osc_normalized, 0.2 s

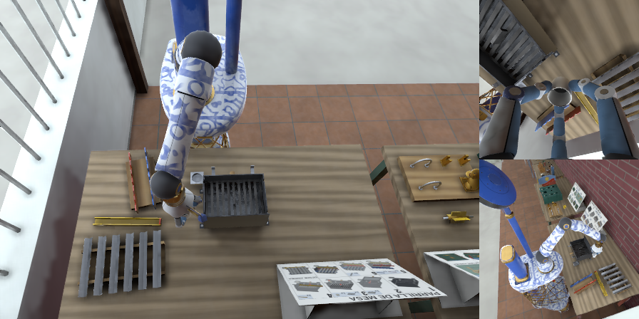R 537 -24 182, -8 8 -99, 36 -93 -10, 30, tips 0 -21 146, 21 13 146, -20 11 146. Base. Camera 868 75 1114, -48 8 -87, 6 100 6

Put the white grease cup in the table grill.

[-0.272, -0.082, -0.045, 0.004, -0.012, 0.062, 0.78, 0.000, 0.000, 0.000, 0.000, 0.000, 0.000, 0.000, 0.000, 0.000, 0.000, 0.000, 0.000]
